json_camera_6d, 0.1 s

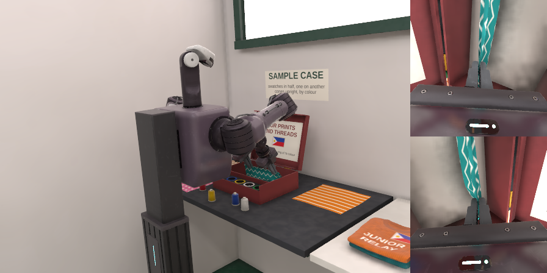R 346 176 1720, 46 75 47, 65 -65 39, 3. L 242 157 1852, 46 75 47, -64 65 -41, 3. Base. Camera 653, -8 -97 -21
{"right": {"position": [0.346, 0.176, 1.720], "rotation": [-0.604, -0.123, 0.787, 0.648, -0.652, 0.395], "gripper": 0.003}, "left": {"position": [0.242, 0.157, 1.852], "rotation": [0.611, 0.117, -0.783, -0.644, 0.648, -0.406], "gripper": 0.003}, "base": [0.000, 0.000, 0.000]}

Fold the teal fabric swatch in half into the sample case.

{"right": {"position": [0.335, 0.191, 1.713], "rotation": [-0.603, -0.122, 0.788, 0.648, -0.650, 0.396], "gripper": 0.006}, "left": {"position": [0.231, 0.172, 1.845], "rotation": [0.610, 0.116, -0.784, -0.645, 0.647, -0.406], "gripper": 0.005}, "base": [0.000, 0.000, 0.000]}
